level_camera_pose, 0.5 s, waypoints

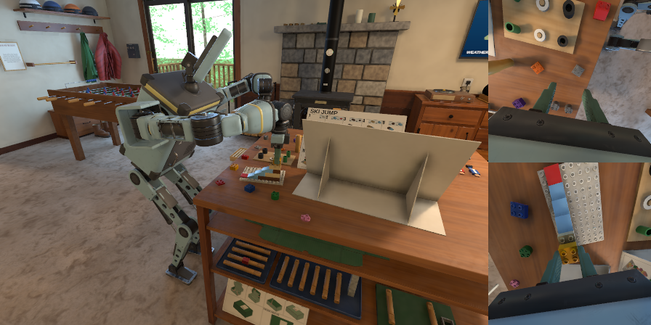R 139 434 943, 1 100 0, 24 0 97, 30. L 108 392 1329, 0 100 0, -92 0 38, 50. Base. Camera 540, 0 43 90, 100 0 0
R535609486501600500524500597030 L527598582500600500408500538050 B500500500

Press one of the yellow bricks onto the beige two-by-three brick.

R536610485501600501524499597000
